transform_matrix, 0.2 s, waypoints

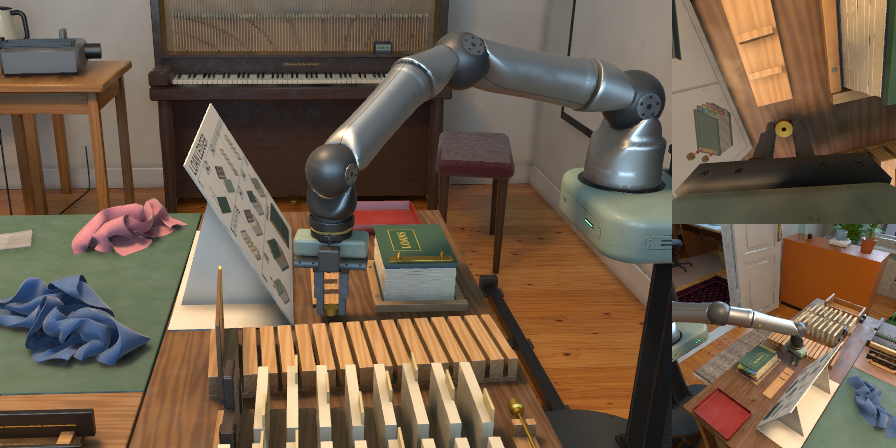R 633 341 23, 0 0 -100, -99 15 0, 23. Base. Camera 689 1434 575, -5 -93 -35, -100 6 1
matrix: -0.151 -0.988 -0.002 0.633 -0.988 0.151 -0.003 0.341 0.003 0.001 -1.000 0.023; gripper: 0.023
base: 0.000 0.000 0.000

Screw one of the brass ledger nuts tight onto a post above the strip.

matrix: 0.365 -0.931 0.002 0.594 -0.931 -0.365 -0.001 0.331 0.002 -0.002 -1.000 0.082; gripper: 0.000
